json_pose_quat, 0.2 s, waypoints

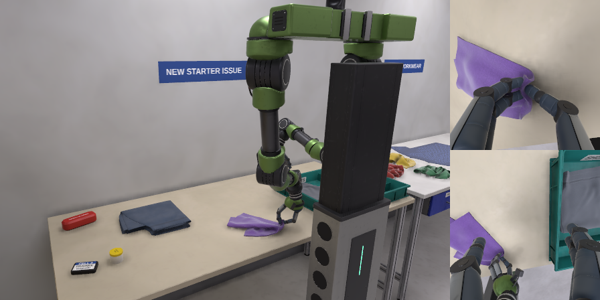R 509 -201 228, 4 -14 -99, 0 -99 14, 126, tips 0 -75 146, 12 74 146, -12 74 147. L 331 -95 32, 34 28 -90, -69 -58 -44, 0, tips 0 8 143, 12 -10 145, -12 -7 144. Base. Camera -768 883 815, 83 -49 -28, -51 -86 0
{"right": {"position": [0.509, -0.201, 0.228], "rotation": [0.071, 0.997, 0.000, 0.022], "gripper": 0.126, "thumb": [0.000, -0.075, 0.146], "index": [0.012, 0.074, 0.146], "middle": [-0.012, 0.074, 0.147]}, "left": {"position": [0.331, -0.095, 0.032], "rotation": [0.203, -0.883, 0.412, -0.096], "gripper": 0.000, "thumb": [0.000, 0.008, 0.143], "index": [0.012, -0.010, 0.145], "middle": [-0.012, -0.007, 0.144]}, "base": [0.000, 0.000, 0.000]}

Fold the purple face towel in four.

{"right": {"position": [0.510, -0.190, 0.218], "gripper": 0.125, "thumb": [0.000, -0.071, 0.147], "index": [0.012, 0.071, 0.147], "middle": [-0.012, 0.071, 0.148]}, "left": {"position": [0.332, -0.095, 0.033], "rotation": [0.171, -0.904, 0.374, -0.115], "thumb": [0.000, -0.005, 0.136], "index": [0.012, 0.003, 0.140], "middle": [-0.012, 0.002, 0.140]}, "base": [0.000, 0.000, 0.001]}
